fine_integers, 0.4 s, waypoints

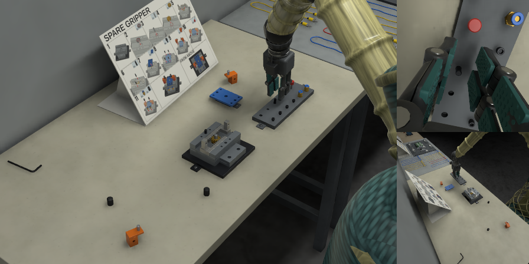R 738 -611 58, 1 -14 -99, -100 -6 0, 26. Base. Camera -110 747 1164, 51 -59 -63, -75 -66 0
73831,-61078,5801,22125,-20834,1555,2557,0,0,0

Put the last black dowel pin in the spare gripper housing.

73792,-61043,4043,22131,-20823,1558,2559,1,1,1
